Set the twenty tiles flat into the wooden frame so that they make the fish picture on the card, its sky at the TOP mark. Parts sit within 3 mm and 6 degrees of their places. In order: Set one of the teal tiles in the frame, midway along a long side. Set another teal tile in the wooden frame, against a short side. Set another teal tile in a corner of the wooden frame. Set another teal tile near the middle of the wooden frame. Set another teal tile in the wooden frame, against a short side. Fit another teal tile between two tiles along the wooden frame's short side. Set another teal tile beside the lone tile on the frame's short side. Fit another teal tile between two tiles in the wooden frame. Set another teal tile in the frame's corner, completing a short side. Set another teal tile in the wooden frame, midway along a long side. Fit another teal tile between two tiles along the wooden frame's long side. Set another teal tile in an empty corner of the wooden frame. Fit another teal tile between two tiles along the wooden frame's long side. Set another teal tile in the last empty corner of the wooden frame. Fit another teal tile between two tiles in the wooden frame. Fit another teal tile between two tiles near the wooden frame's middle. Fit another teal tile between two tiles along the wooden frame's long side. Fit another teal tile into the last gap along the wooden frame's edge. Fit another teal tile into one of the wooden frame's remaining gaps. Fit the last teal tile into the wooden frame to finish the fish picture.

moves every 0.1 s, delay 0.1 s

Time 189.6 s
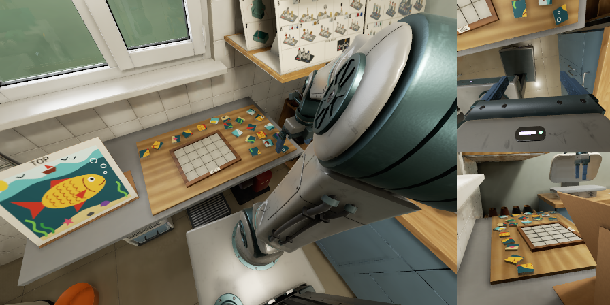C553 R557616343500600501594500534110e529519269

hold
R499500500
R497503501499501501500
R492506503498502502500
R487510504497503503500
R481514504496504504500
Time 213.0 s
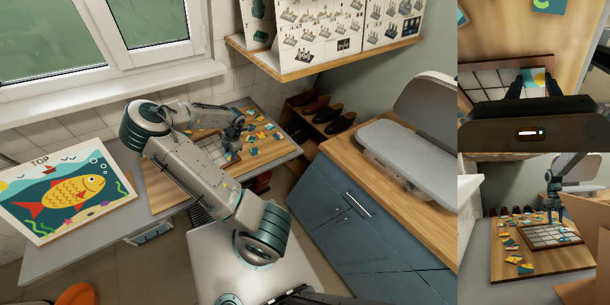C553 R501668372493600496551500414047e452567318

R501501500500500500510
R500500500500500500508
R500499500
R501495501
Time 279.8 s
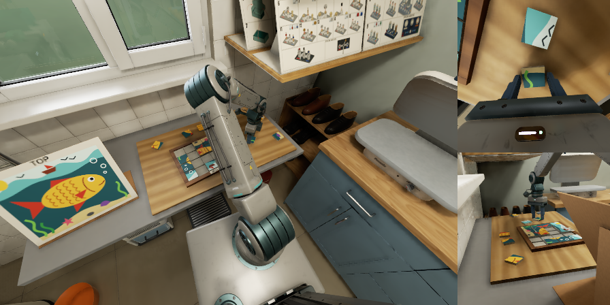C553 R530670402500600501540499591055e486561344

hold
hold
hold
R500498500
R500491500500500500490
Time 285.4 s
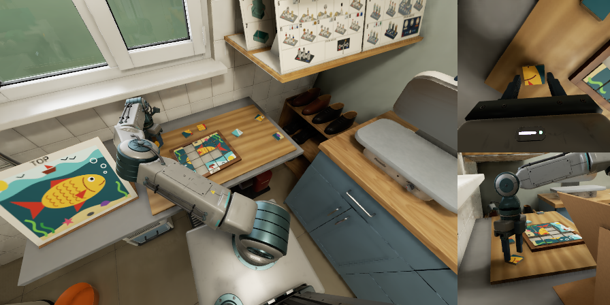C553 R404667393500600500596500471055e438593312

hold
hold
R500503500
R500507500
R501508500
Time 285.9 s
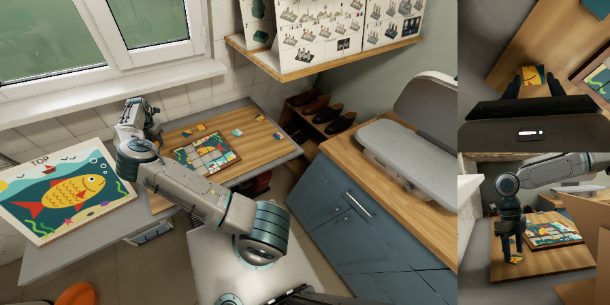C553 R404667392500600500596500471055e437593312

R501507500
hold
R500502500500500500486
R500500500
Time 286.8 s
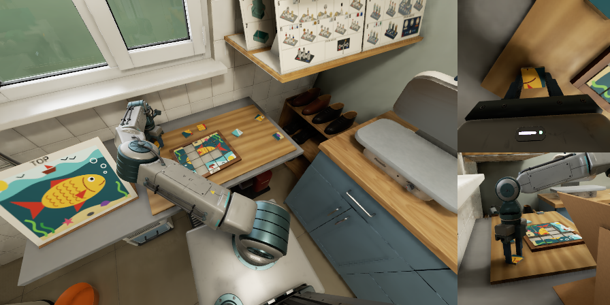C553 R404670392500600500596500471047e437593312

R504483498500495500500
R508485497500489500500
R515489495500480500500e500486489
R522492493500470500500
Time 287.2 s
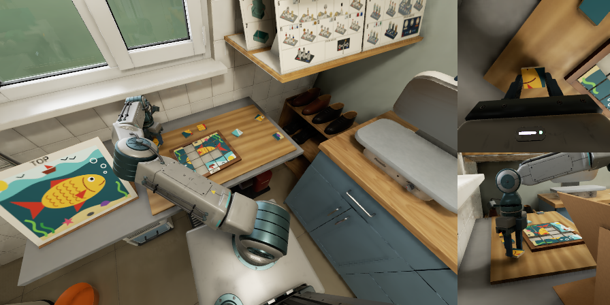C553 R406663391499600500598501482047e438587310

R528495490500462500500
R532496488500457499500
R534498487500454499500e507473488
R534498488500453500500e509473490
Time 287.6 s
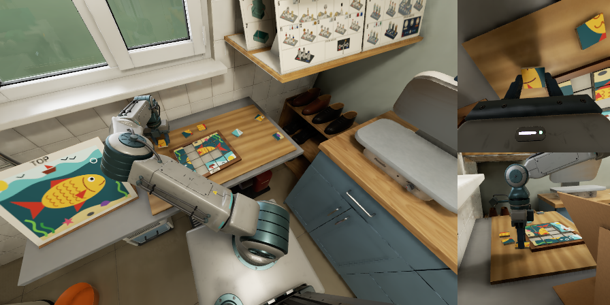C553 R418661387500600501592500539047e440576304

R534499488500454500500e512472494
R534499488500454499500e515472496
R534500488500453499500e517472498
R534501488500453500500e519472501
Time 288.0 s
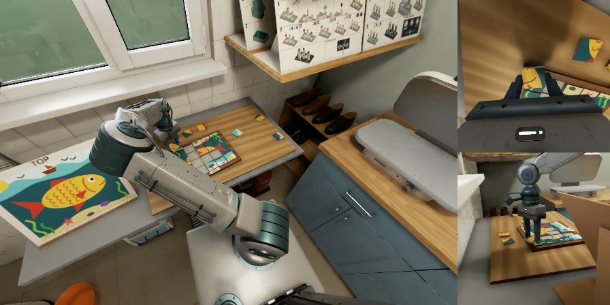C553 R433661382500600501546500589047e446564302

R534502489500454500500e521473503
R533503488500455499500e522475504
R530505489500459499500e521479506
R526507491500464500500e518484507
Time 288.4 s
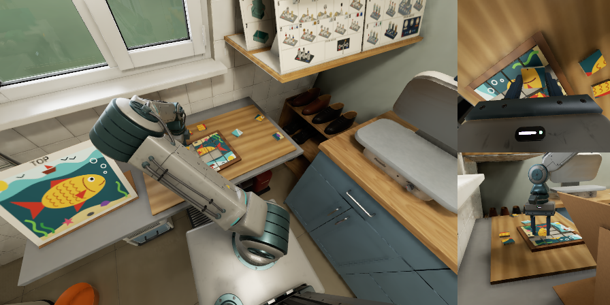C553 R447663377500600501481499598047e456553304

R518507494500474500500
R511505496500485500500
R505502498500493500500
hold
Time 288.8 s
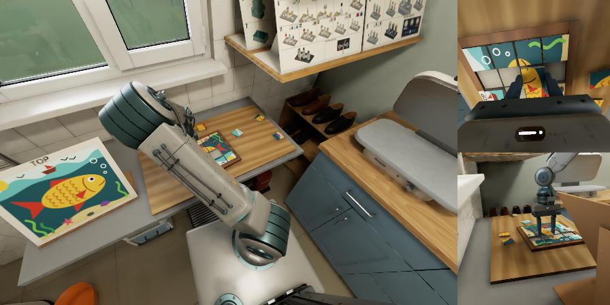C553 R454665374500600501450499586047e460550306

hold
R500500500
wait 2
R500504499
R500507499
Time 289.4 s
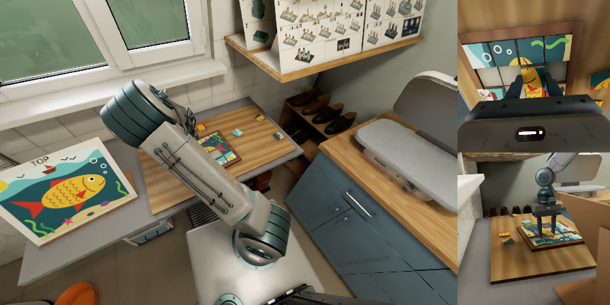C553 R454665374500600501449499586047e460550307

R500508500
R500506500
R500503500
R500501500500500500510
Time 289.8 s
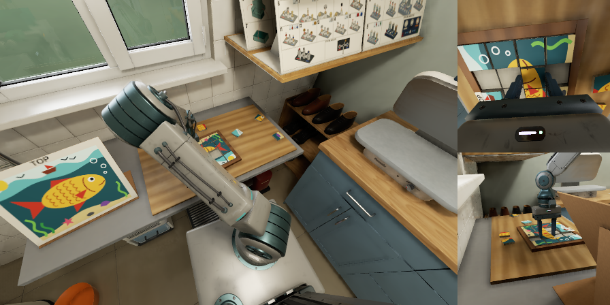C553 R454668374500600501449499586047e459551308

R500500500500500500508
hold
hold
R500499500
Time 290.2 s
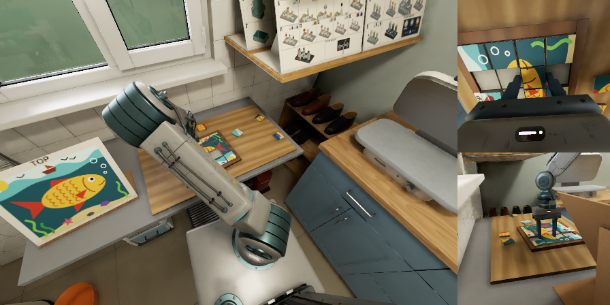C553 R454668374500600501449499586055e459551308

R500495502
R501490506
R502488517500501500500
R503489530e499509514
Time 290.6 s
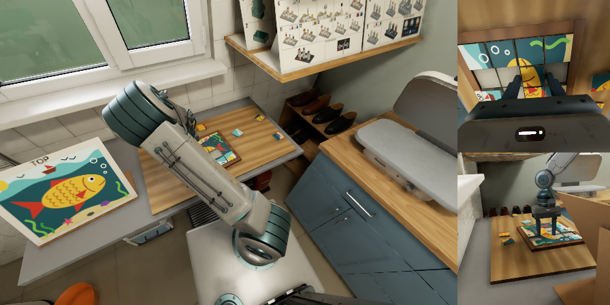C553 R454666376500600501449499586055e460551309

R506492547500502500500e498518527
R507495560500503500500e501525538
R508498567500504500500e505532546
R508502568500504500500e508537548
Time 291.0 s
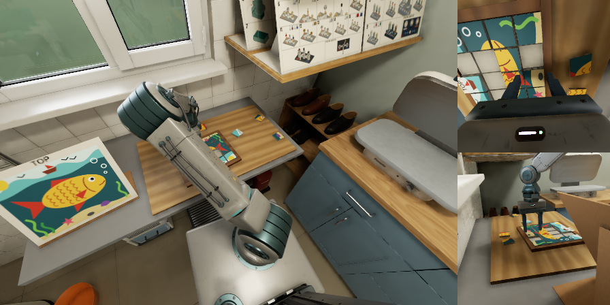C553 R457663397500600501452500588055e460561324

R507507562500503500500e511539546
R506510553501502501500e513537540
R505510538501502501500
R503507523
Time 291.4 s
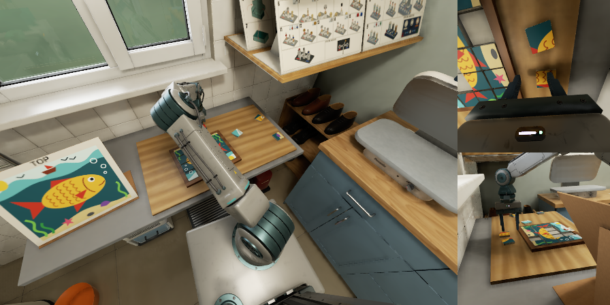C553 R460665422500600500456500590055e465577340

R501504510
R500501503
hold
hold
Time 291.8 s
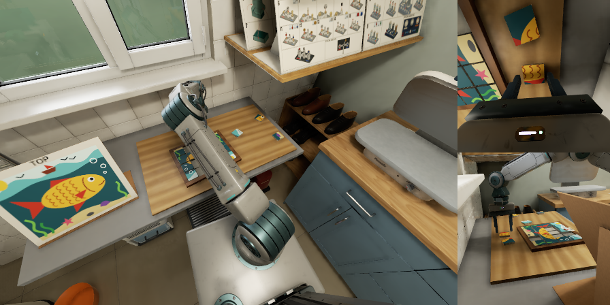C553 R461667426500600501457499590055e466579343

hold
R500504500
R500508500
R500509500
R500507500
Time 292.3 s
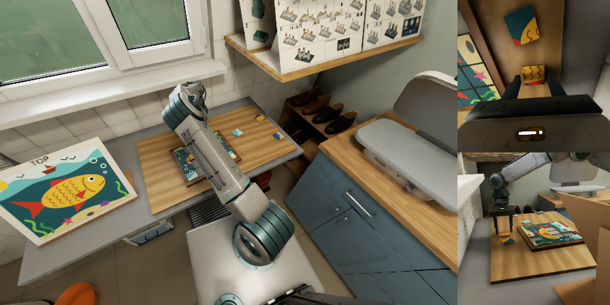C553 R461669426500600501457499590055e466580343

hold
R500501500500500500486
hold
hold
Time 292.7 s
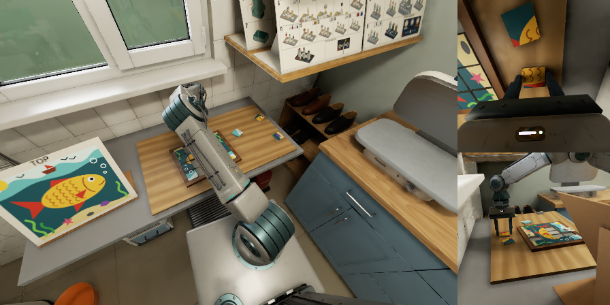C553 R460670426500600501457499590047e466580343

hold
R500498500
R500491500500500500490
R500484499500501500500
R501482493500505500500
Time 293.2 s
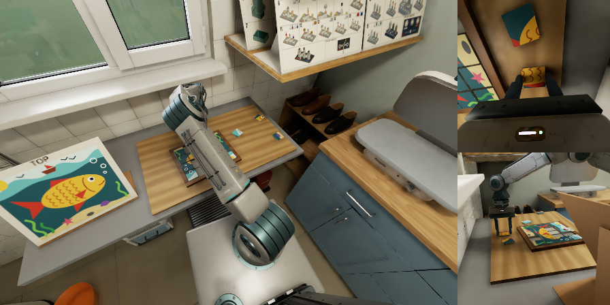C553 R460668426500600501457499590047e467578342

R503485484500512500500
R506488470500522500500e487477474
R510491456500532500500e483472465
R512494444500542500500e482470457
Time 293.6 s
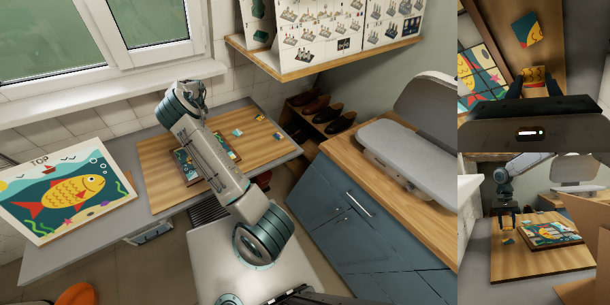C553 R462662417500600501480499598047e462568332

R514497437499547500500e482472453
R515500434499549499500e484477452
R514502435499549499500e486481453
R513506441499545500500e488487458
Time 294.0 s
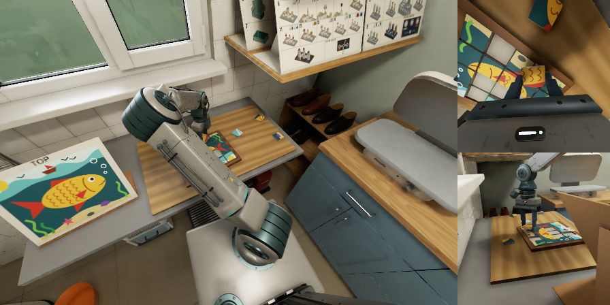C553 R468661390500600501547499588047e455558311

R511508449499539500500e490492466
R508509464499528499500e492497477
R505507478500517499500e495499486
R503504490500508500500e497500494
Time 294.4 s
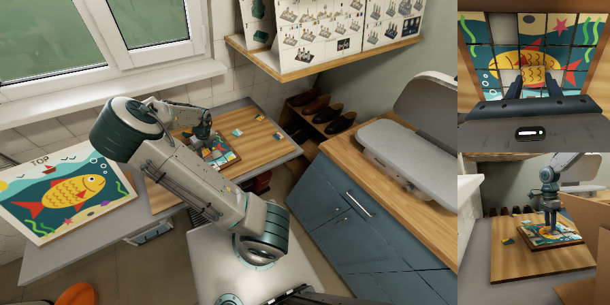C553 R472665371500600501584499555047e452555301

hold
hold
hold
hold
R500504500
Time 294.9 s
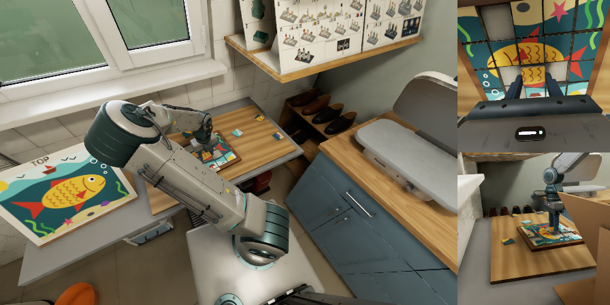C553 R472666369500600501586500551047e452556300

R500507500
R500508500
R500506500
hold
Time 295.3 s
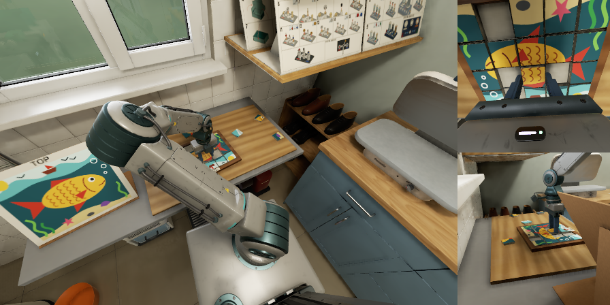C553 R472668369500600501586500551047e451557302

R500501500500500500510
R500500500500500500508
hold
hold
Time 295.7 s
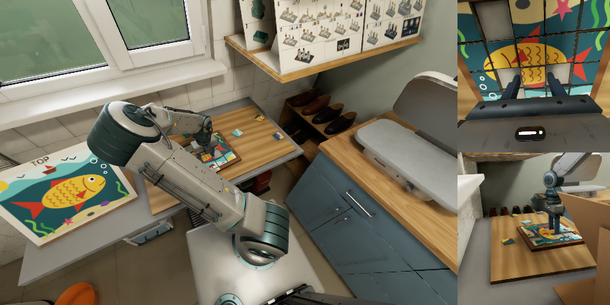C553 R472669369500600501586500551055e451557302

hold
R501495501
R504489504500499500500
R510488512500498500500
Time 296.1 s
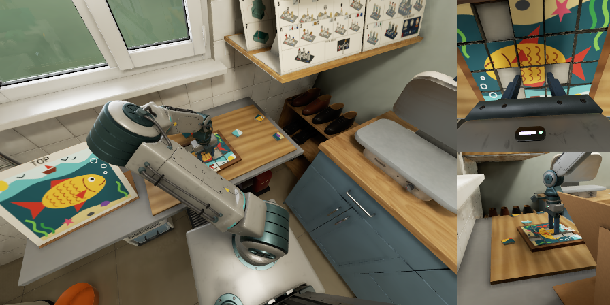C553 R473667370500600501586500552055e452556302

R518490521500497500500e508500516
R528492532500495500500e511504528
R536493540500493500500e515506538
R540496545500493500500e518509544
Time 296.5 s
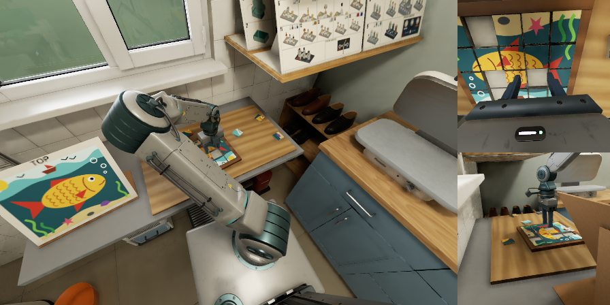C553 R484662383500600501582499558055e457557313

R541499546500493500500e521512545
R541501547500492500500e523515545
R540503546500492500500e525517543
R537507542501493500500e525518539
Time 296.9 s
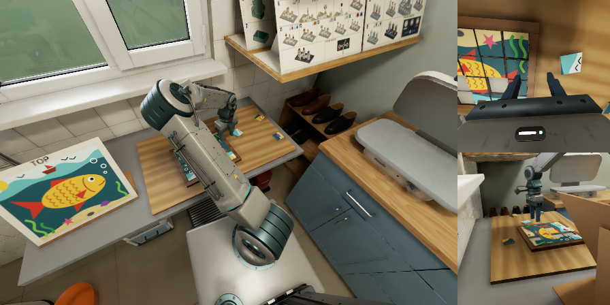C553 R501663402500600500575500567055e467563332

R531510535501494500500e522518533
R522509525500496500500
R513507515500498500500
R506504507501499500500
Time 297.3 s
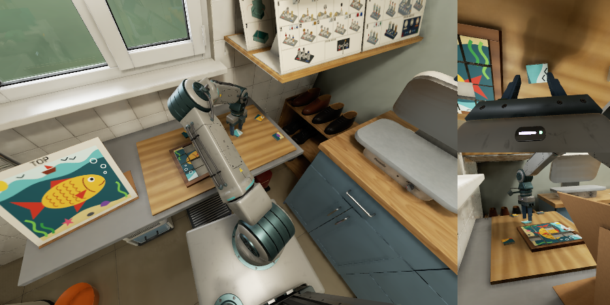C553 R512667414500600500570500571055e474570343

hold
hold
hold
hold
R500503500
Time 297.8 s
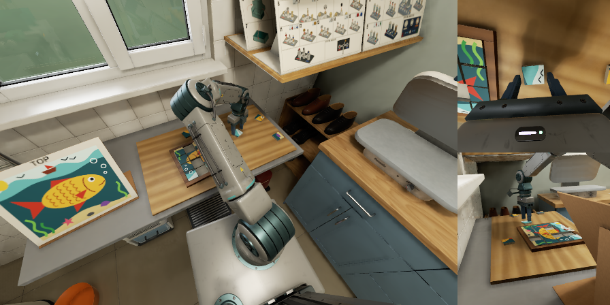C553 R512667414500600501570499572055e475570344

R500507500
R500509500
R500507500
hold
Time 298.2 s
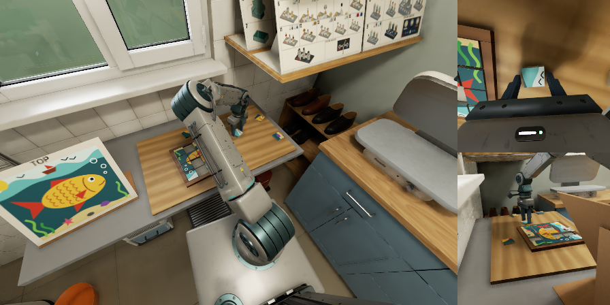C553 R512670414500600501570499572055e475571345

R500501500500500500486
hold
hold
hold
R500499500
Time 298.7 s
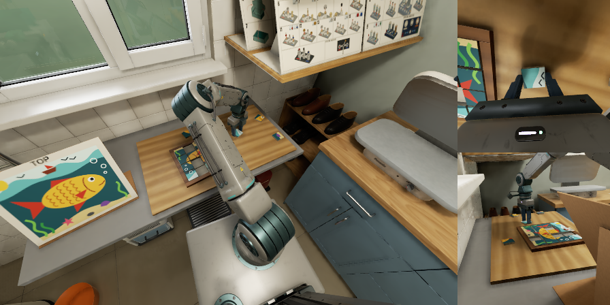C553 R512670414500600501570499572047e475571345

R500492500500500500490
R500484499500501500500
R496482493500505500500
R490485486500511500500e487491484
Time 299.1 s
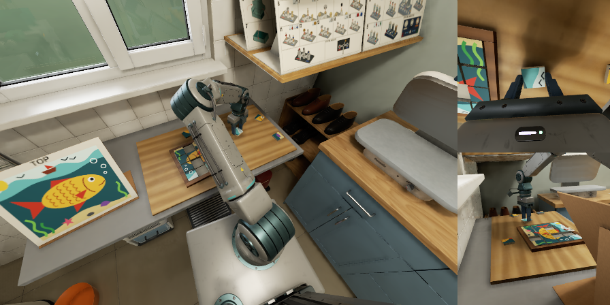C553 R511665413500600501572499569047e474568342

R481488474500522500500e477490475
R472491461500532500500e470488465
R465493450500541500500e464489455
R461496444499546500500e462492448
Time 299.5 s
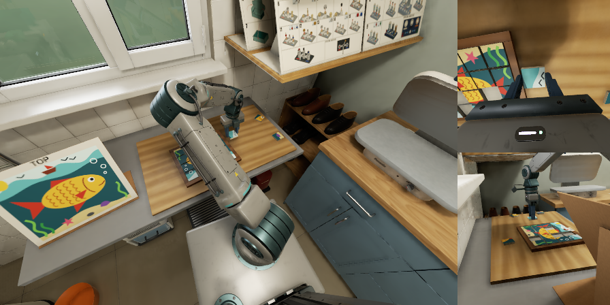C553 R500661398500600502595499531047e462563328

R459498442499549500500e463496444
R458500441499549500500e465499440
R458502441499549500500e468503437
R460504443499548500500e473507437
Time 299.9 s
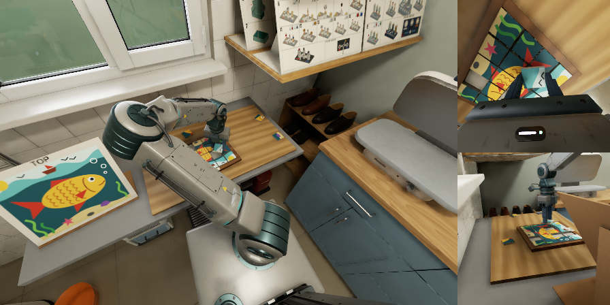C553 R482661373500600501592500460047e447562302

R464507448500544501500e478511441
R469509455500538501500
R478509468499527500500
R486507481499517500500
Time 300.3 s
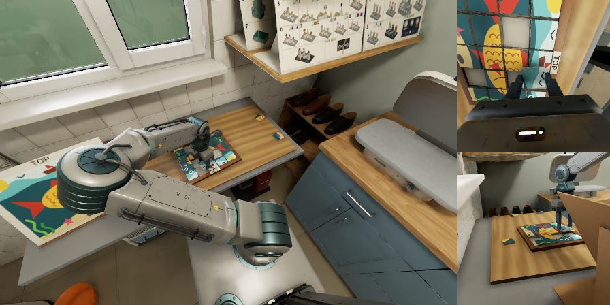C553 R469664354500600501557501418047e440567280

R494504492500508500500
hold
hold
hold
